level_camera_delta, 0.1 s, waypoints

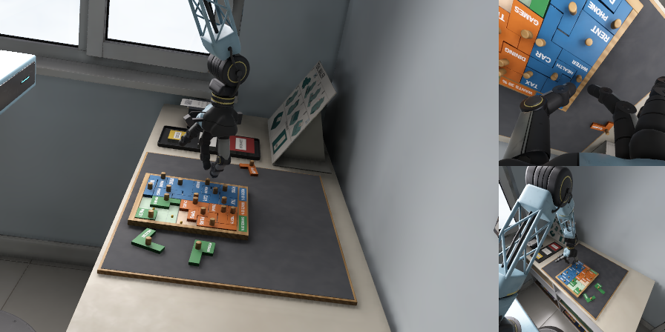R -7 623 1428, -3 100 4, -50 -5 86, 20, tips 0 -23 176, 30 125 157, 0 20 178, -30 123 159. Base. Camera 706, 6 39 92, 99 -15 0

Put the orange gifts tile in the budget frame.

R534499552500470501499t500500500i500500500m500500500r500503497 B501500500
